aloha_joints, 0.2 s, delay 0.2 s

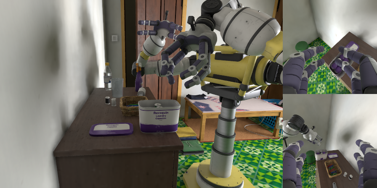R joints 77 39 -25 137 64 -77 123, 592 -117 1284, 72 69 -13, 70 -70 16, 202, tips 29 -117 235, 29 116 235, -29 116 235, -29 -116 235. L joints 96 36 -62 109 -122 113 -13, 790 293 1090, 66 19 -73, 33 -94 5, 55, tips 29 46 235, 29 -35 235, -29 -35 235, -29 35 235. Torso joints 431. Camera 1243 800 1204, -48 -83 -26, -87 50 0
[1.683, 0.620, -1.075, 1.908, -2.127, 1.977, -0.222, 0.27, 0.029, 0.046, 0.235, 0.029, -0.035, 0.235, -0.029, -0.035, 0.235, -0.029, 0.035, 0.235, 1.350, 0.683, -0.441, 2.394, 1.116, -1.347, 2.144, 1.00, 0.029, -0.117, 0.235, 0.029, 0.116, 0.235, -0.029, 0.116, 0.235, -0.029, -0.116, 0.235, 0.431]

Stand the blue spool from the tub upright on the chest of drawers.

[1.846, 0.523, -1.316, 1.708, -1.981, 1.986, 0.055, 0.20, 0.029, 0.035, 0.235, 0.029, -0.032, 0.235, -0.029, -0.032, 0.235, -0.029, 0.032, 0.235, 1.347, 0.684, -0.439, 2.394, 1.119, -1.343, 2.141, 1.00, 0.029, -0.117, 0.235, 0.029, 0.116, 0.235, -0.029, 0.116, 0.235, -0.029, -0.116, 0.235, 0.432]
